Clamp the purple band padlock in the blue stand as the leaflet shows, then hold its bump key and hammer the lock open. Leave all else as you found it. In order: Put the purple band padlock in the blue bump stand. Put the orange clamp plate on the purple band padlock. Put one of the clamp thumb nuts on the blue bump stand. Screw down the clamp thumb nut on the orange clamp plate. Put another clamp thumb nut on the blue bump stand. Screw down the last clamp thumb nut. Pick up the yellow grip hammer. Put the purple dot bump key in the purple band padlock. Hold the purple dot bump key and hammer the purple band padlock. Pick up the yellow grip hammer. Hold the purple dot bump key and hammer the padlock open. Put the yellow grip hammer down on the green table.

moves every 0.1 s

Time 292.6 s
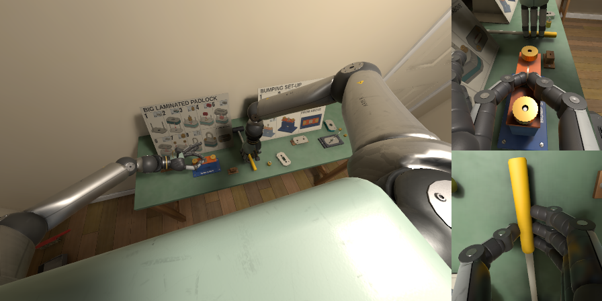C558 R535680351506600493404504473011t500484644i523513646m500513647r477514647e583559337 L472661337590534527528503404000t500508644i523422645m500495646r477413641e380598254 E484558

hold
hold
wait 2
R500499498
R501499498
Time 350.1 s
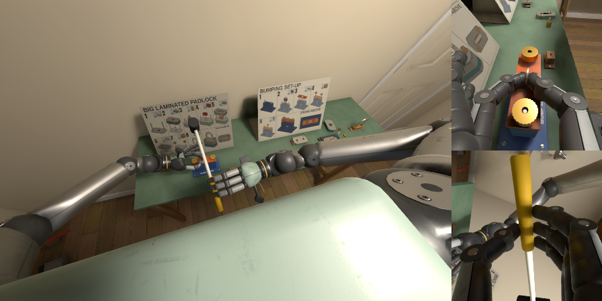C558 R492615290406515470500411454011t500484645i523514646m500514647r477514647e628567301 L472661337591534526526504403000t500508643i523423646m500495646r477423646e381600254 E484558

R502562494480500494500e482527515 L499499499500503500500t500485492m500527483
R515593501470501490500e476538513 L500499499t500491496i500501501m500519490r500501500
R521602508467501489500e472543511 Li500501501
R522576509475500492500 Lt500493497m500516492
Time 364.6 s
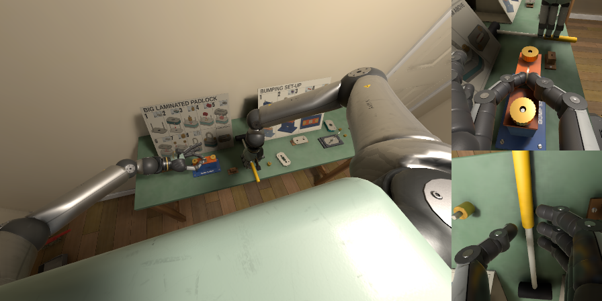C558 R536677344511599504403512477022t500480644i523520646m500520646r477520646e588561335 L473662337589534530531503405000t500508644i523422646m500495646r477422645e380600251 E484558

R491498538499499504500t500499501i500500501m500500501r500500501
R490497539499499505500r500499500
R491497538499499504500
R492498534499499503500t500499500e483498506
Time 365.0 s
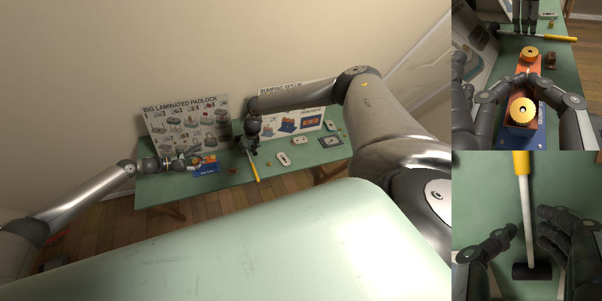C558 R532676361505600501403505476023t500479645i523520647m500520647r477520647e584561336 L473661337589534530531503405000t500508644i523422646m500495646r477422645e380600251 E484558

R493498529499500503500
R495497523500500503500
R495498517
R497499512500500501500
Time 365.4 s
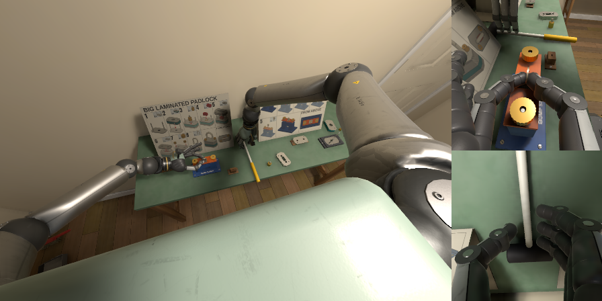C558 R529676372501600500403501475023t500479645i523520647m500520647r477519647e579560338 L473661337589534530531503405000t500508644i523422646m500495646r477422645e380600251 E484558

R498499506 Lt500484491m500531480
Lt500482490m500533477
Lt500484492m500530481r500501500
R501499499 Lt500487493m500526484
R501500499 Lt500484491m500531480
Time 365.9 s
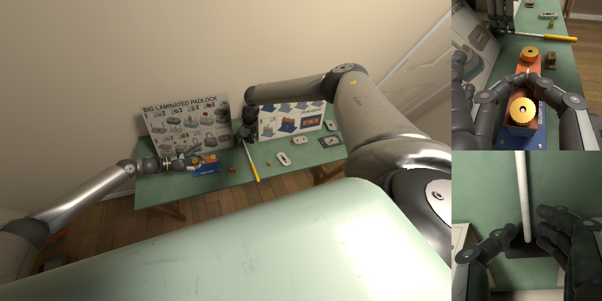C558 R529676374501600500403501475023t500479645i523520647m500520647r477519647e578561338 L473661337589534530531503405000t500508644i523422646m500495646r477423646e380600251 E484558

R501505499 Lt500482490m500533477r500499500
R502509498
R501511498 Li500500499
R500509499
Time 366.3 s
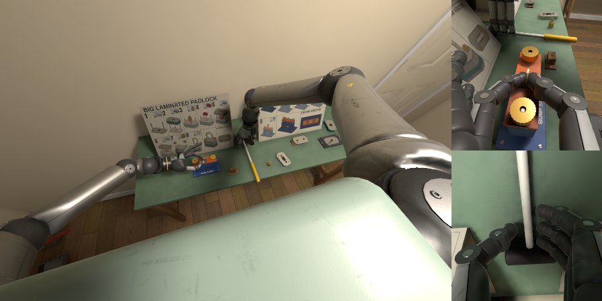C558 R529679374501600500403501475023t500479645i523520647m500520647r477519647e577563338 L473661337589534530531503405000t500508644i523423646m500495646r477422645e380600251 E484558

R500506499
R500503499
R500501499
hold
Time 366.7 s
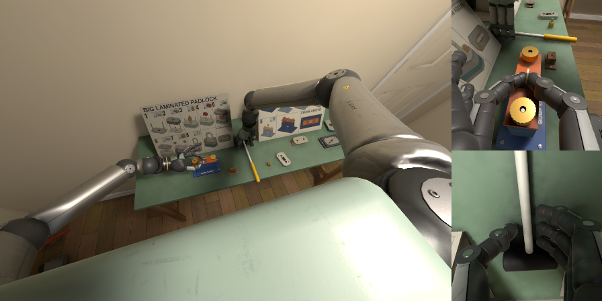C558 R529681374501600500403501475023t500479645i523520647m500520647r477519647e576564338 L473661337589534530531503405000t500508644i523422645m500495646r477422646e380600251 E484558

hold
Rt500502500i500498500m500498500r500498500
Rt500505500i500494500m500494500r500495500
hold
Rt500505500i500494500m500494500r500495500
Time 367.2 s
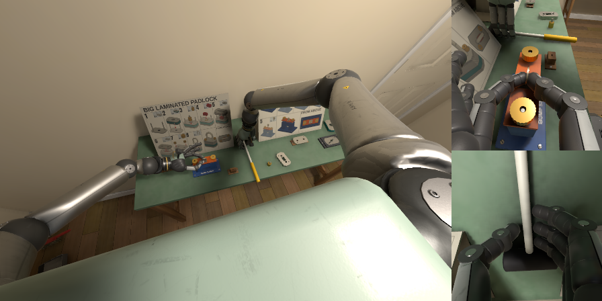C558 R529681374501600500403501475014t500483645i523515647m500515647r477515647e576564338 L473661337589534530531503405000t500508644i523422645m500495646r477422646e380600251 E484558

Rt500505500i500494500m500494500r500495500
Rt500505500i500494500m500494500r500495500
Rt500505500i500494500m500494500r500495500
Rt500499500i500499499m500499499r500495500
Rt500506498i500496498m500496498r500498499
